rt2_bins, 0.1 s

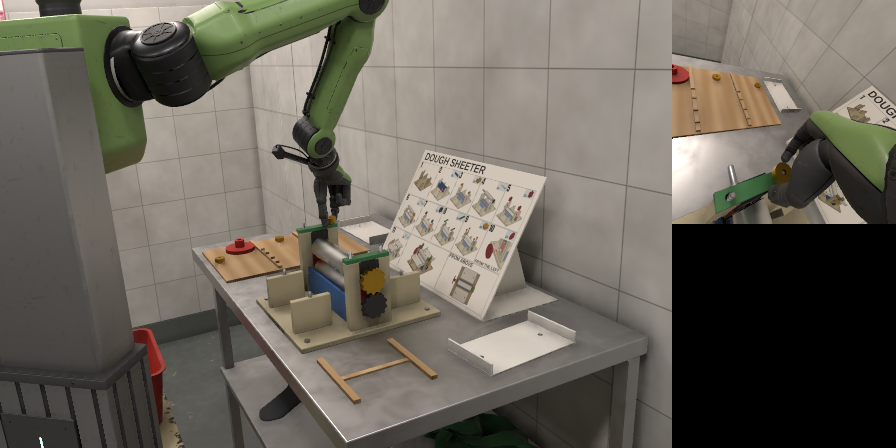R 431 -301 168, -1 5 -100, 99 -14 -1, 20, tips 15 22 125, 15 71 125, 6 43 74, -10 40 66. Base. Camera -809 -663 533, 92 26 -28, 25 -97 -6

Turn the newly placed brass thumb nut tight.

0 128 128 127 124 130 138 201 128 128 128 128 128 128 128 128 128 128 128 128 128 128 128
